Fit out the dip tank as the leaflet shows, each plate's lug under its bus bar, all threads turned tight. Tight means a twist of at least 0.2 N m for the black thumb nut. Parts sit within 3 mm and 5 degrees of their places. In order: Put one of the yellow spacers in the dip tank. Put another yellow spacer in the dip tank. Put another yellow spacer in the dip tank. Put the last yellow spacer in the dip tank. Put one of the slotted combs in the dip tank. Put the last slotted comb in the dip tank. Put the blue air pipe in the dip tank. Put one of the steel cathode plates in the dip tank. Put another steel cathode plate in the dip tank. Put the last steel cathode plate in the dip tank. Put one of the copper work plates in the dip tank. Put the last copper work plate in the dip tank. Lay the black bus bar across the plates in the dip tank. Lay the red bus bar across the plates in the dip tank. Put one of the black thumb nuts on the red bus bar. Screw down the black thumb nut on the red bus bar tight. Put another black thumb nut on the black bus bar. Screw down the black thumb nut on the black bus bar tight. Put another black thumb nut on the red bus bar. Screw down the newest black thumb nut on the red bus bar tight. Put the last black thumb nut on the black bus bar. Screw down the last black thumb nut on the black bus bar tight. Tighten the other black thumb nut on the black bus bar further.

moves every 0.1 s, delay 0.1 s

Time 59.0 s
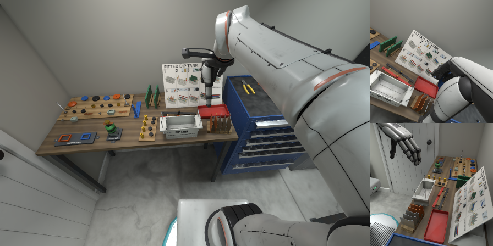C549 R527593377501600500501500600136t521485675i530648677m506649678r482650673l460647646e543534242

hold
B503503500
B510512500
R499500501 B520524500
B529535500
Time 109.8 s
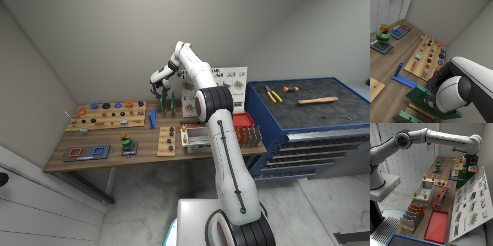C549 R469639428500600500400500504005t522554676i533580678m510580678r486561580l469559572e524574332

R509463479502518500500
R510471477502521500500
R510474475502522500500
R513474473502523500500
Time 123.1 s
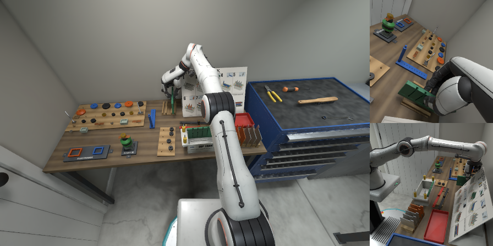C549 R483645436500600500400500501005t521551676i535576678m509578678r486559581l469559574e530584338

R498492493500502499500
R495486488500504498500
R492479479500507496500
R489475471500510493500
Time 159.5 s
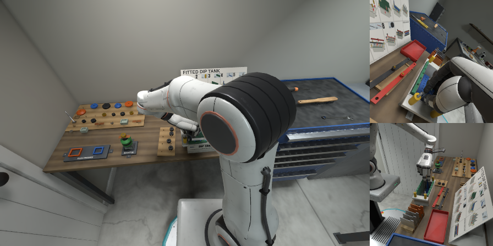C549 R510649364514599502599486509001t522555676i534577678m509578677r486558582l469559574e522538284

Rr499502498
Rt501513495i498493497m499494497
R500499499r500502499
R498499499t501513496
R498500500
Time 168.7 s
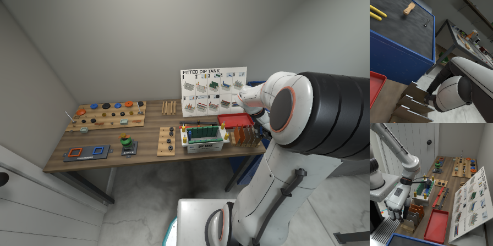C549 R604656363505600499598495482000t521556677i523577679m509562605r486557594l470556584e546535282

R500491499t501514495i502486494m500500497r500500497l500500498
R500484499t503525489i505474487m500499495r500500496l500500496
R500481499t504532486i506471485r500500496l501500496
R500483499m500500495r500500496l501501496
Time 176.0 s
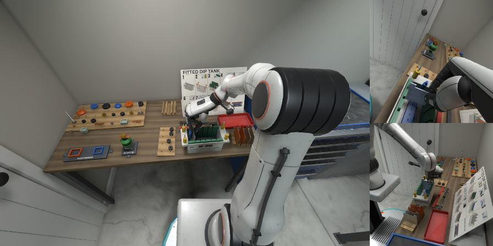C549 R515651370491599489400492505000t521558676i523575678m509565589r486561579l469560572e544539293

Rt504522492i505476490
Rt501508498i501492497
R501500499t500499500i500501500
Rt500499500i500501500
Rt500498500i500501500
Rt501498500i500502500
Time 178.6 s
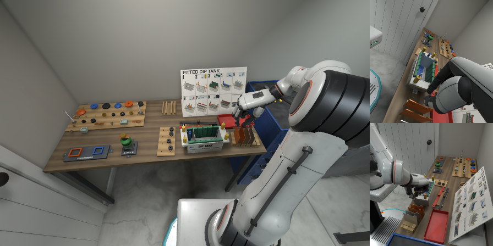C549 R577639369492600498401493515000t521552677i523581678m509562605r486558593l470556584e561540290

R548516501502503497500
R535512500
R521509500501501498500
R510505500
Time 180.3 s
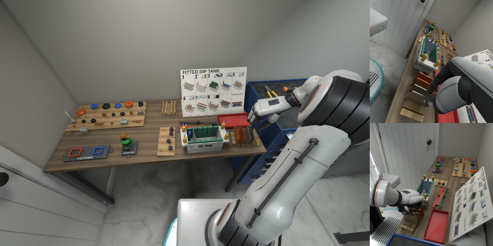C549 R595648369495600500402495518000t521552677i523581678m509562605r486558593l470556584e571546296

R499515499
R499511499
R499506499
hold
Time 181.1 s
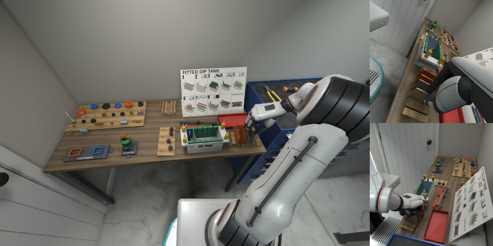C549 R595655369495600501402494518000t521553677i523579678m509562605r486558593l470556584e572548298

Rt500503499
R499498499t501513495i502488495m500500497r500500498l500500498
R499491499t503524490i504478490m500499495r500500496l501500496
R500483499t504532486i506471486r500500496
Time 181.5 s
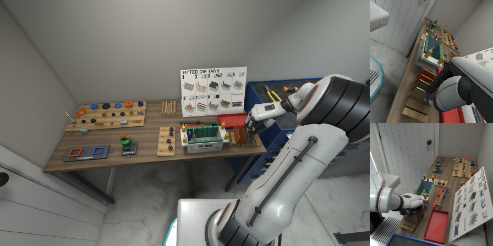C549 R595655369495600501402495517000t521556677i523574678m509562604r486558592l470556583e572547297

R500480499m500500495r500500496l501501496
R500482499m500500495r500500496l501501497
R500489500r500500496l501501497
Rm500500496r500501496l500501497
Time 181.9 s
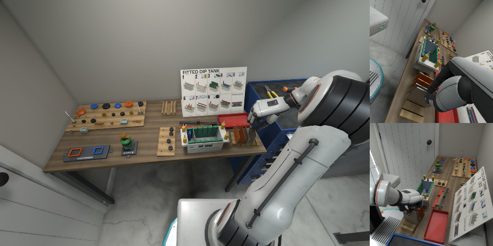C549 R595648369495600501402495518000t521558676i524574677m509561598r486557588l470557579e571546295

Rm501500496r499501496l500501497
R499499499
R499497499m500500496r499501496l500501497
R499489499
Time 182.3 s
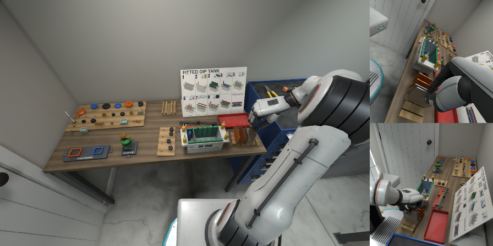C549 R595647369495600501402495518000t521558676i524574677m510561593r486558583l470558575e571546295

R500479499500501500500m500501497r500502497l500501498
R499465499500502500500
R498457499500505499500m500502498r500502499
R495460500499513499500
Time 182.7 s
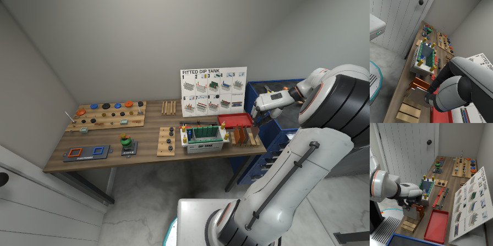C549 R595637369495600501402495520000t521558676i524574677m509562590r486560580l469559572e569544293

R491470500499522498500
R488480500498529497500
R486485500498534497500
R486488500499536497500
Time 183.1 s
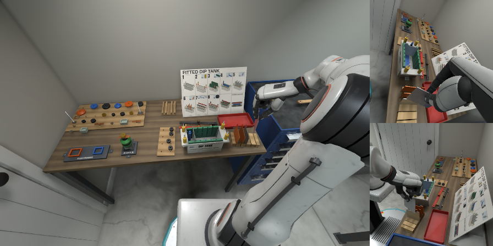C549 R591625370499600499415499553000t521558676i524574677m509564589r486561580l469559572e560537282

R487488500499536497500
R487489501499535498500
R487489501499534498500
R487490501498531498500
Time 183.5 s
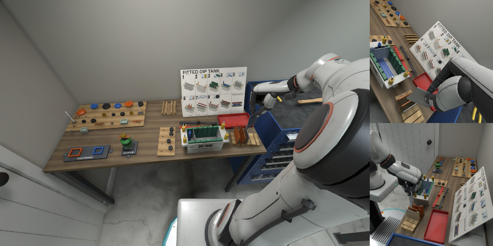C549 R586621370500600496455504589000t521558676i524574677m509564589r486561580l469559572e547533267

R487492501499528498500
R487494500499527498500
R486494499499526499500
R486494499499525499500
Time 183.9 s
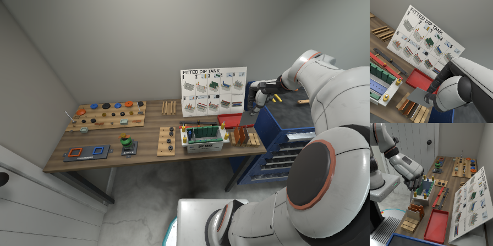C549 R580618370499600492496508600000t521558676i524574677m509564589r486561580l469559572e539532255

R486495499499524499500
R485496499499523500500
R485496499499523500500
R484497499499523500500
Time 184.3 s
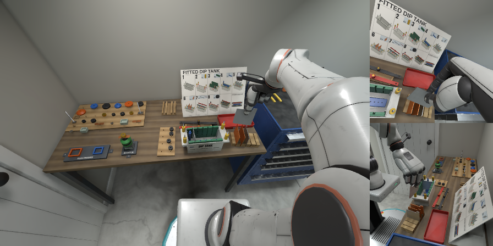C549 R574616370496600492532509594000t521558676i524574677m509564589r486561580l469559572e536533247

R482497498499524500500
R480498497499526500500
R478498497500527499500
R474499497500529499500
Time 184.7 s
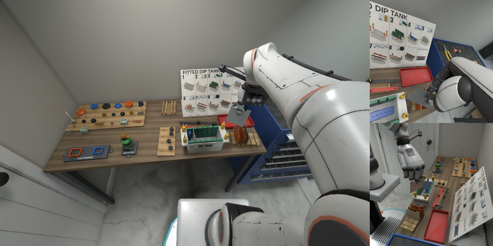C549 R566615369493600494565509575000t521558676i524574677m509564589r486561580l469559572e538533244

R471500496499532499500
R468501495499535499500
R467502495499535499500
R468507495499532498500
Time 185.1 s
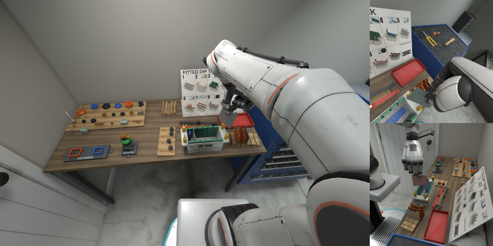C549 R555615368493600499591507541000t521558676i524574677m509564589r486561580l469559572e542532250

R472515496499527495500
R480525497499519491500
R486532498499511488500
R493529498499505490500
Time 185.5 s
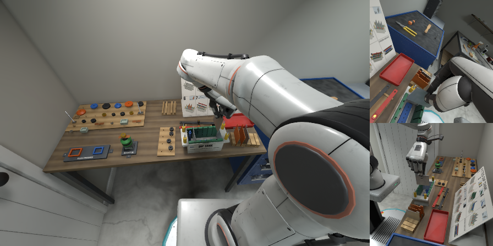C549 R543622367505600502600495500000t521558676i524574677m509564589r486561580l469559572e539532264

R497521498499502493500
R500509498499500497500
hold
R501499499
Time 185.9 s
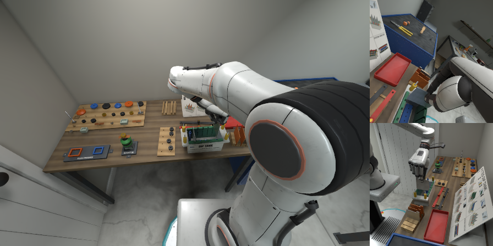C549 R542630367515599501599485498000t521558676i524574677m509564589r486561580l469559572e535533273

hold
hold
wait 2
R502499500
hold
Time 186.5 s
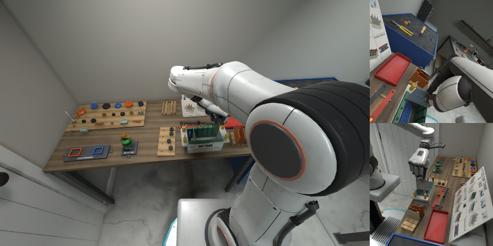C549 R542630367514599501599486498000t521558676i524574677m509564589r486561580l469559572e535533273

hold
hold
R502501498501501501500
R503504498501501502500
R502505498
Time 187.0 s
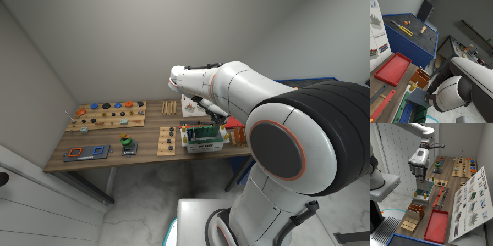C549 R543630367513599501599487497000t521558676i524574677m509564589r486561580l469559572e536533272

R501505499
R500505499
R501506499
R501509499
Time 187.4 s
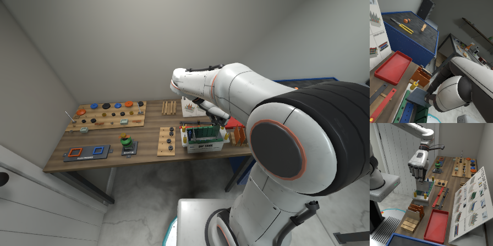C549 R543633366512599501599488497000t521558676i524574677m509564589r486561580l469559572e536533273

R501513499
R500520499
R500524499
R501525499
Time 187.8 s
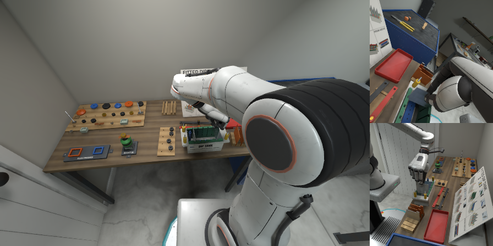C549 R543639366512599501599488497000t521558676i524574677m509564589r486561580l469559572e535534275

R501522499
R501516499t505529488i506471486
R501509499
R501503499
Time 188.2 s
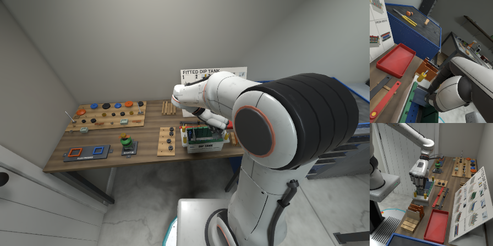C549 R543649366513599501599488497000t521558676i524574677m509564589r486561580l469559572e533535280

hold
hold
Rt502515495i502485494
Rt499500500i500499500
Rt500499500i500501500
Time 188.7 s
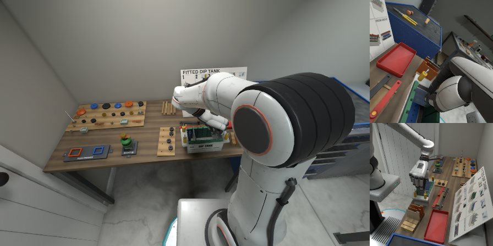C549 R543650366512599501599488497000t521557676i523574677m509564589r486561580l469559572e533535280

Rt500499500i500502500
Rt501499499
hold
Ri500501499
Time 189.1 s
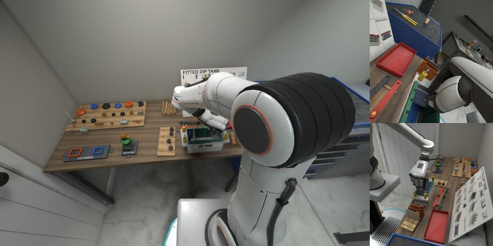C549 R543650366512599501599488497000t521555676i523577678m509564589r486561580l469559572e533535280

hold
R500495500i500501500
R500487500
R503478499t500499500
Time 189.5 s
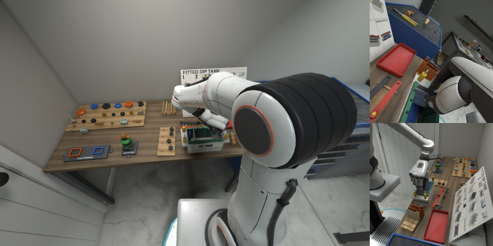C549 R543648366512599501599488497000t522554676i524578677m509564589r486561580l469559572e533535280

R507470499i500502500m500499506r500499502l501498504
R515470501500501501500t500498501i499503501r500497509l500498504
R527478502500503501500m500499511r500499507l501497508
R541488503499504501500r500499504l501498506
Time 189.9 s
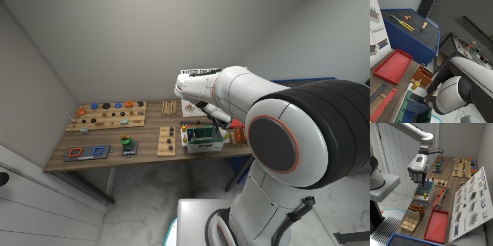C549 R546638367511599502599489496000t522553676i523579678m509563593r486559583l469557575e536533274

R551497504499504502500t500499500m499501506r500500503l501500505
R558506504500505502500m500500503l500500502
R560513504500506501500m500500503r500500503l500500503
R556517503500506501500r500500503
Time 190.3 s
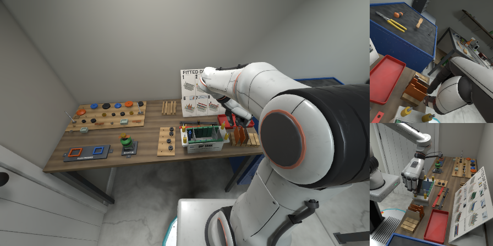C549 R570637368507600500599493489000t521552676i523581678m509563602r486558589l469556582e539533273

R548518503501505501500m500500503r500500503l501500502
R537517502501504500500
R525513501r500499502
R513508500500501499500
